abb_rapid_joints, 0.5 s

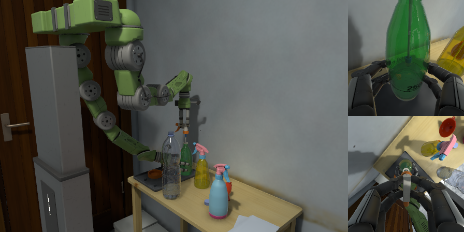R joints -19 16 58 32 49 -135 -153, 576 -37 304, 0 -2 -100, -75 -66 2, 9, tips 19 -10 146, 18 15 146, -18 13 145, -18 -12 145. L joints -15 15 -3 38 139 -37 -43, 579 -41 64, 73 -61 -29, -64 -77 0, 68, tips 18 43 146, 18 -40 146, -18 -41 144, -18 44 146. Torso joints 836. Base. Camera -505 -1035 681, 69 69 -22, 71 -71 -1
T_ROB_R: MoveAbsJ [-18.6,15.6,58.5,31.7,49.1,-134.7,-152.9], vmax, fine, tool0;
T_ROB_R: g_MoveTo 9.0;
T_ROB_R: Set_thumb [18.7,-10.3,146.1];
T_ROB_R: Set_index [18.4,14.8,146.0];
T_ROB_R: Set_middle [-18.4,13.2,145.2];
T_ROB_R: Set_ring [-18.4,-12.0,145.1];
T_ROB_L: MoveAbsJ [-15.1,15.0,-3.3,38.3,139.1,-36.5,-42.7], vmax, fine, tool0;
T_ROB_L: g_MoveTo 67.6;
T_ROB_L: Set_thumb [18.1,43.3,146.2];
T_ROB_L: Set_index [18.4,-40.3,145.5];
T_ROB_L: Set_middle [-18.4,-40.5,144.1];
T_ROB_L: Set_ring [-18.4,44.2,146.4];
Set_torso [836.1];
Set_base [0.0,0.0,0.0];

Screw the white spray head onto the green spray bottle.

T_ROB_R: MoveAbsJ [-18.7,15.1,58.1,32.3,48.5,-133.9,-153.3], vmax, fine, tool0;
T_ROB_R: g_MoveTo 0.0;
T_ROB_R: Set_thumb [18.0,17.4,129.4];
T_ROB_R: Set_index [17.4,-23.3,122.9];
T_ROB_R: Set_middle [-18.4,-22.2,123.0];
T_ROB_R: Set_ring [-18.4,22.7,123.2];
T_ROB_L: MoveAbsJ [-15.2,15.0,-3.3,38.4,139.1,-36.5,-42.9], vmax, fine, tool0;
T_ROB_L: g_MoveTo 52.6;
T_ROB_L: Set_thumb [18.1,20.6,142.4];
T_ROB_L: Set_index [18.4,-8.8,137.9];
T_ROB_L: Set_middle [-18.4,-8.6,137.1];
T_ROB_L: Set_ring [-18.4,8.3,138.5];
Set_base [0.1,0.1,0.0];
